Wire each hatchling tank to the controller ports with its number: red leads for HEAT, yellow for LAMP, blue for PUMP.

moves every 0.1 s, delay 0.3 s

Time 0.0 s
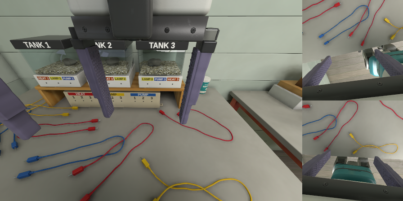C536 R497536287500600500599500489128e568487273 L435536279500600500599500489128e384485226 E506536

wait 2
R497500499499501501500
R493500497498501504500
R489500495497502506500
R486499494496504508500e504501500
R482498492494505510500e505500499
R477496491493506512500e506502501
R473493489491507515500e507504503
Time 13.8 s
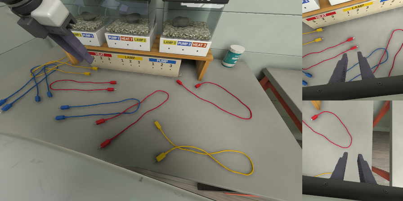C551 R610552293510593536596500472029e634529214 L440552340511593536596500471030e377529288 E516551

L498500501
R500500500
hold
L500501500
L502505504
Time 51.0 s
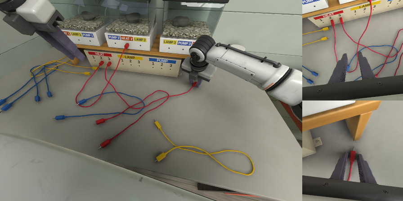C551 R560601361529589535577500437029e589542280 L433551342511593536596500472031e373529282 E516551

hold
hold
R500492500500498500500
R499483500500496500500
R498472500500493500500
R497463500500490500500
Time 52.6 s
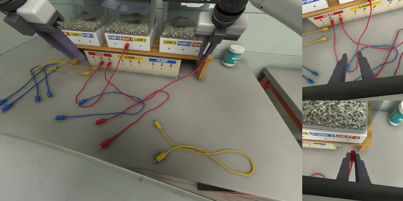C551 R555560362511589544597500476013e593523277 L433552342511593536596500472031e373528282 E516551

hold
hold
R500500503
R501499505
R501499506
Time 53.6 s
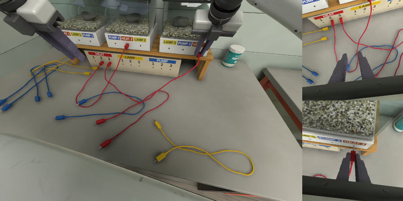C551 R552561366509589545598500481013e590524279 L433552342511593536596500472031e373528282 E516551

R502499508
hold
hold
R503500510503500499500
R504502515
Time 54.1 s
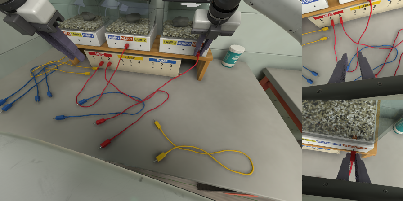C551 R553561369509588546598500481013e588524280 L433552342511593536596500472031e373528282 E516551

R504503517504501499500 L500501501
R504504517505501499500
R505504517505500500500
R504503516
R503502510502500500500
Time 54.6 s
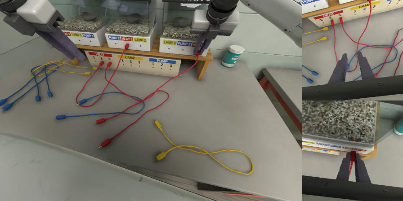C551 R553561371510588546598499481013e586524281 L433551342511593536596500472031e373529283 E516551

R502501504501500500500
R501500499500500500500e505497497
R500500496
R500500496
hold
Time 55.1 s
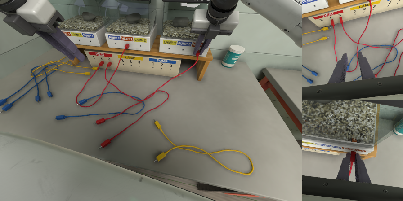C551 R553561371509588546598500481013e587524281 L433552342511593536596500472031e373528282 E516551

hold
R500499496498500500514
hold
hold
hold
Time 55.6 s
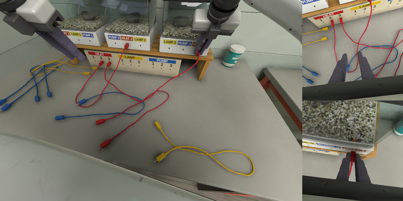C551 R553561370509588547598500481013e588523279 L433552342511593536596500472031e373528281 E516551

R500501500
hold
hold
hold
R499494496500500500503 L506503496
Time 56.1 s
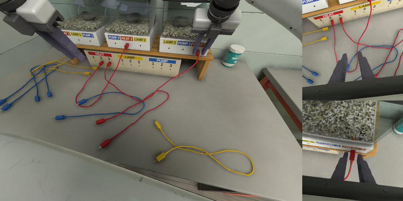C551 R553561369509589545598500481027e588523279 L433552342511593536596500472031e373528282 E516551

R499486490 L514506492
R505480480 L524510486500498500500
R513479472 L533513481500496500500
R522485465500501501500 L539515478501493500500
R529492461499501501500 L541517477501490500500
R532497460498501500500e536500473 L542518476501488499500
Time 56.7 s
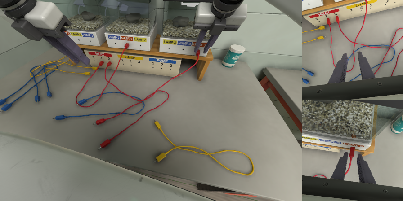C551 R554555365509589546598499481030e591521278 L439554338510593536596500473031e375528284 E516551

R533500461498501500500 L542518476501486499500
R533501460497502500500 L542518475501485499500e545480536
R534502460497502501500 L542517475501484499500e551469531
R534502461497502501500 L542517476501484499500e558462525
R534502461497502501500 L542518476501485500500e564461519
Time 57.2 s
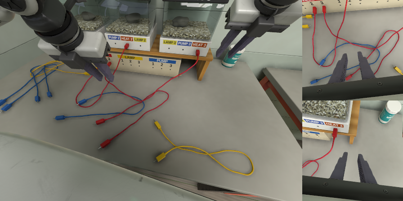C551 R567551346509589545598500480030e610521264 L459563327504592540599500490031e389526301 E516551

R534502461497502500500 L541517476501485500500e570465512
R534501461497502500500 L542517475501484499500e572474507
R533501461497502501500 L542519476501484499500e573488503
R533501461497502501500 L540522477501485500500e569500500
R533501461 L535525479501487500500
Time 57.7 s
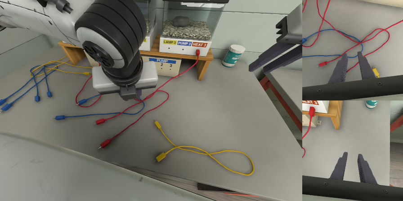C551 R587551322510591541597500476030e625524244 L485573312489590542597501523031e423506314 E516551

R532500462498501500500 L528526483501490499500
R530500463498502500500 L516524490500493499500
R526500467 L505519497500495499500
R519500475 L501510500
R513500484499500500500
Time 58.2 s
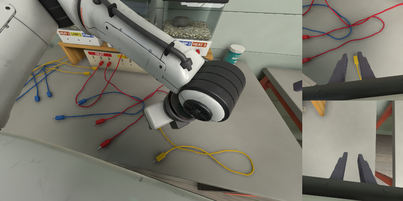C551 R604552303510592538596500474030e633528220 L504585301478589540589501546031e459506313 E516551

R506501492
R502501498
hold
L500500500
L500501500
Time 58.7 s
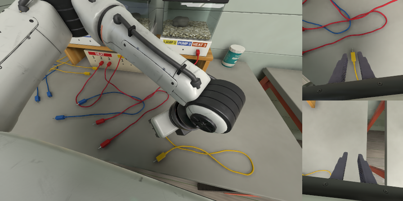C551 R615552288510593537596500472030e634530206 L506591300477589539585500552031e463509313 E516551

L500505500
L500510500
L500515500
L500517500
L500516500
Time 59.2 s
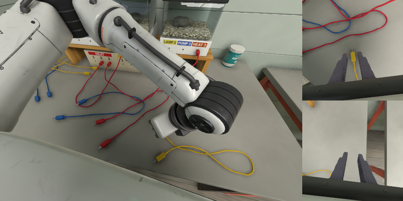C551 R615552288511593536596500472030e634530206 L506592300477589539586500552031e463510314 E516551

L500512500
L500507500
hold
hold
L500500500500500500470
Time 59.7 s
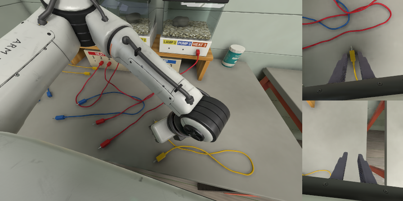C551 R615552288511593536596500472030e634530206 L507601300477589539586500552031e465514314 E516551

hold
hold
hold
hold
hold
hold
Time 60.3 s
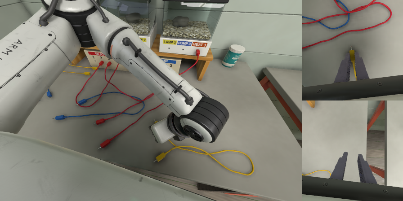C551 R615552288511593536596500472030e634530206 L507601300477589539586500552014e465515314 E516551

hold
L499493502500501500500
L498484506
L496474510500502500500
L495466513500503501500
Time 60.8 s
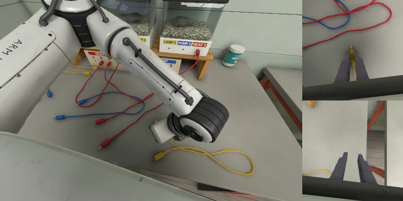C551 R615552288511593536596500472030e634530206 L506601300477589539586500551014e465515314 E516551

L494459516500504501500e477476497
L494455518500505500500e473473495
L494454518500505500500e472466489
L493455520500506501500e473470488
L492458523500507500500
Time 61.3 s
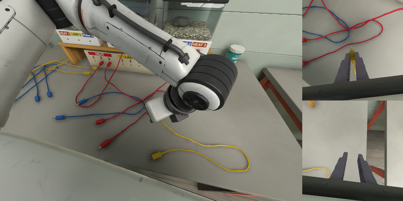C551 R615552288510593536596500472030e634530206 L504583307479589540589500546014e455506314 E516551

L490462528500508500500
L487468535501509500500
L486474539501510500500
L485482542501511501500
L484490545501512501500
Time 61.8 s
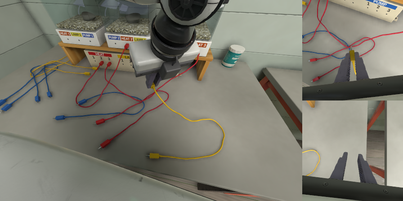C551 R615552288510593536596500472030e634530206 L499559320485590542594500534014e438494310 E516551

L483496547501513500500e470512499
L483499547501513500500e472513498
L483500547501511500500e478513499
L484503546500510500500e482516501
L485509545500510500500e486521504
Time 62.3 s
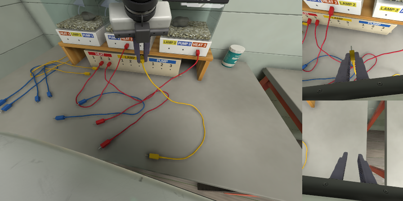C551 R615552288510593536596500472030e634530206 L491553342494589544599500514014e421499310 E516551

R500500500 L486517543501509500500e488521504
L488528536501508500500
L492537528501507500500
L496544519501506500500
L498547511501505500500
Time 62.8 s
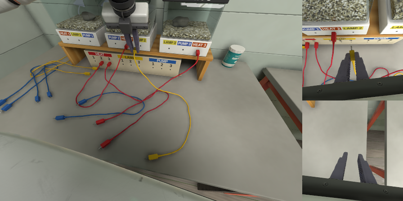C551 R615552288511593536596500472030e634530206 L482558369503589545600500493014e411509311 E516551

L500545506501505500500e496517502
L501540504500504500500
L501530502
L500520501500501500500
L500509501
